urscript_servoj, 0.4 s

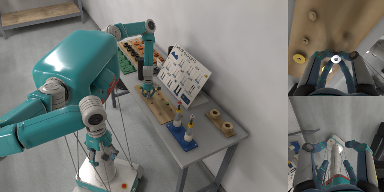R joints 86 106 -66 126 -65 95 46, 308 -402 437, 0 0 -100, -100 8 0, 62, tips 0 -38 123, 38 0 123, 0 38 123, -38 0 123. L joints 42 75 -97 123 -136 51 13, 234 366 25, 0 1 -100, 48 -88 0, 21, tips 0 17 124, 17 0 123, 0 -17 123, -18 0 123. Torso joints 584. Base. Camera 592 -782 1120, -24 70 -67, 95 31 -1
servoj([1.5025, 1.8476, -1.1541, 2.2023, -1.1328, 1.6518, 0.8107]) # right
rq_move(129) # right
set_thumb([0.000, -0.038, 0.123]) # right
set_index([0.038, 0.000, 0.123]) # right
set_middle([0.000, 0.038, 0.123]) # right
set_ring([-0.038, 0.000, 0.123]) # right
servoj([0.7288, 1.3138, -1.6878, 2.1416, -2.3723, 0.8927, 0.2354]) # left
rq_move(213) # left
set_thumb([0.000, 0.017, 0.124]) # left
set_index([0.017, 0.000, 0.123]) # left
set_middle([0.000, -0.017, 0.123]) # left
set_ring([-0.018, 0.000, 0.123]) # left
set_torso([0.584])
set_base([0.000, 0.000, 0.0000])

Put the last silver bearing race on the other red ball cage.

servoj([1.5039, 1.8475, -1.1531, 2.2016, -1.1316, 1.6537, 0.8111]) # right
set_index([0.039, 0.000, 0.123]) # right
set_middle([0.000, 0.039, 0.123]) # right
servoj([0.9135, 1.3626, -1.6709, 2.2671, -2.1906, 1.0006, 0.1544]) # left
rq_move(243) # left
set_thumb([0.000, 0.015, 0.122]) # left
set_index([0.015, 0.000, 0.123]) # left
set_middle([0.000, -0.015, 0.122]) # left
set_ring([-0.016, 0.000, 0.122]) # left
set_base([0.000, 0.000, 0.0001])
